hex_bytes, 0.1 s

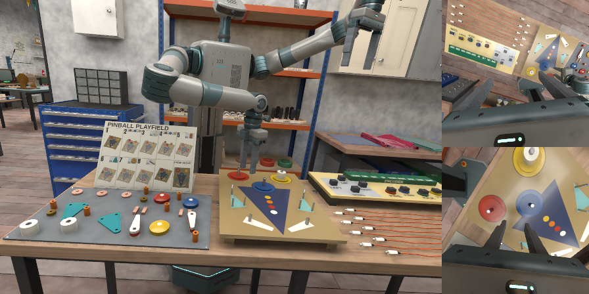R 133 335 812, 1 100 0, 52 -1 -85, 51. L 483 -81 839, 0 100 0, -87 0 -49, 128. Base. Camera 452, 2 30 95, 100 -7 0

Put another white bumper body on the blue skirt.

6CC7F08038008008009A6800800800800800800000800800800
